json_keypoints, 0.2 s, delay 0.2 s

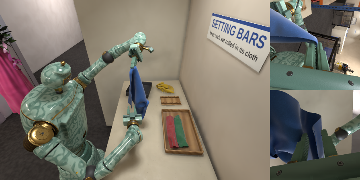R 526 31 196, -13 99 7, -99 -13 1, 27. L 547 87 460, -20 -85 -50, -28 -44 86, 2. Base. Camera 614 -609 786, -7 82 -57, 100 5 -5
{"right": {"points": [541.5, -87.2, 187.7, 549.2, 34.6, 195.9, 502.3, 28.3, 196.3]}, "left": {"points": [570.9, 188.1, 519.5, 544.4, 81.7, 469.3, 550.4, 91.3, 450.6]}, "base": [0.0, 0.0, 0.000]}

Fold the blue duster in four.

{"right": {"points": [541.0, -81.5, 187.7, 548.7, 40.3, 195.8, 501.9, 34.1, 196.3]}, "left": {"points": [571.2, 188.0, 519.3, 544.6, 81.6, 469.3, 550.8, 91.2, 450.4]}, "base": [-0.2, 0.0, 0.000]}
